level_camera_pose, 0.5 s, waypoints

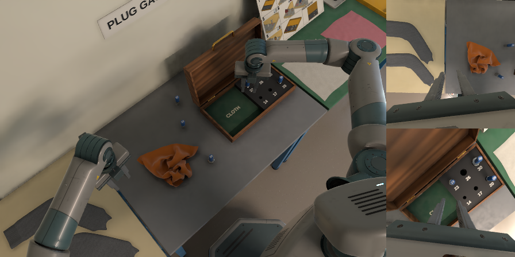R 201 1070 708, 5 100 8, 99 -4 -13, 36. L -260 935 277, 1 100 0, 63 0 78, 40. Base. Camera 1176, -3 90 44, 100 3 0
R550767427505600508599496487036 L435734319501600500563500578040 B500500500

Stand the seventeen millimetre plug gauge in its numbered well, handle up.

R500767403514598514572499431036
